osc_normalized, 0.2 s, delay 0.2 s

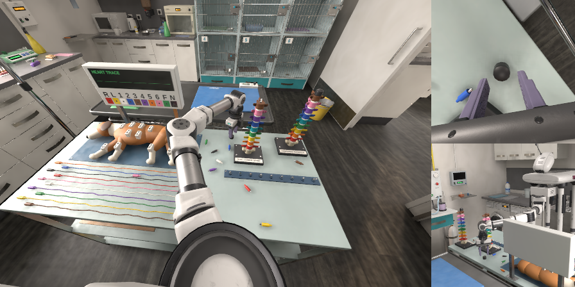R 882 -32 40, 0 0 -100, 87 -49 0, 45. Base. Camera 249 8 608, 69 7 -72, 10 -100 0

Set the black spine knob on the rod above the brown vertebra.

[0.008, 0.013, -0.034, 0.000, 0.000, 0.000, 0.92, 0.000, 0.000, 0.000]
